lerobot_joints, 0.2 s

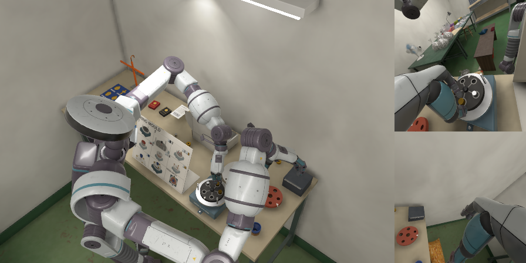R joints 98 35 -49 106 56 -107 52, 725 -125 1327, 0 1 -100, 100 0 0, 119, tips 21 -14 152, 30 130 154, 6 130 155. L joints 107 60 -112 119 109 -44 -55, 502 150 933, 0 1 -100, 15 99 1, 12, tips 22 -35 153, 23 -81 155, 9 -56 80. Torso joints 517. Base. Camera 388 -939 2440, 2 69 -72, 100 -7 -4
{"right_j1.pos": 98.3, "right_j2.pos": 35.1, "right_j3.pos": -48.7, "right_j4.pos": 106.3, "right_j5.pos": 56.4, "right_j6.pos": -107.4, "right_j7.pos": 52.2, "right_grip.pos": 100, "right_thumb_x.pos": 21.3, "right_thumb_y.pos": -13.6, "right_thumb_z.pos": 151.9, "right_index_x.pos": 30.0, "right_index_y.pos": 129.6, "right_index_z.pos": 153.6, "right_middle_x.pos": 5.7, "right_middle_y.pos": 130.3, "right_middle_z.pos": 154.5, "left_j1.pos": 106.8, "left_j2.pos": 59.9, "left_j3.pos": -111.9, "left_j4.pos": 119.3, "left_j5.pos": 109.3, "left_j6.pos": -44.3, "left_j7.pos": -54.8, "left_grip.pos": 10, "left_thumb_x.pos": 21.5, "left_thumb_y.pos": -35.4, "left_thumb_z.pos": 152.9, "left_index_x.pos": 23.0, "left_index_y.pos": -80.9, "left_index_z.pos": 154.7, "left_middle_x.pos": 9.1, "left_middle_y.pos": -55.6, "left_middle_z.pos": 80.4, "t1.pos": 517.0, "forward.pos": 0.0, "left.pos": 0.0, "turn_left.pos": 0.0}

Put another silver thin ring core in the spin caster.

{"right_j1.pos": 98.5, "right_j2.pos": 35.0, "right_j3.pos": -48.7, "right_j4.pos": 106.4, "right_j5.pos": 56.4, "right_j6.pos": -107.6, "right_j7.pos": 52.2, "right_grip.pos": 100, "right_thumb_x.pos": 21.2, "right_thumb_y.pos": -13.5, "right_thumb_z.pos": 151.9, "right_index_x.pos": 30.0, "right_index_y.pos": 129.5, "right_index_z.pos": 153.6, "right_middle_x.pos": 5.7, "right_middle_y.pos": 130.2, "right_middle_z.pos": 154.5, "left_j1.pos": 108.3, "left_j2.pos": 66.7, "left_j3.pos": -113.6, "left_j4.pos": 122.4, "left_j5.pos": 109.3, "left_j6.pos": -45.2, "left_j7.pos": -55.5, "left_grip.pos": 12, "left_thumb_x.pos": 21.5, "left_thumb_y.pos": -33.5, "left_thumb_z.pos": 152.9, "left_index_x.pos": 23.1, "left_index_y.pos": -82.7, "left_index_z.pos": 154.6, "left_middle_x.pos": 9.1, "left_middle_y.pos": -52.6, "left_middle_z.pos": 86.4, "t1.pos": 516.4, "forward.pos": -0.2, "left.pos": 0.0, "turn_left.pos": 0.0}
